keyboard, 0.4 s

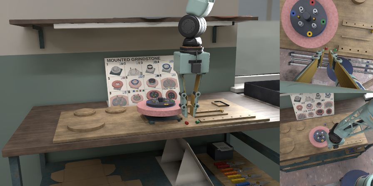R 194 304 1032, -2 100 6, 98 0 21, 21. Base. Camera 381, -1 21 98, 100 3 0

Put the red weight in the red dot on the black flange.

> a1 f16
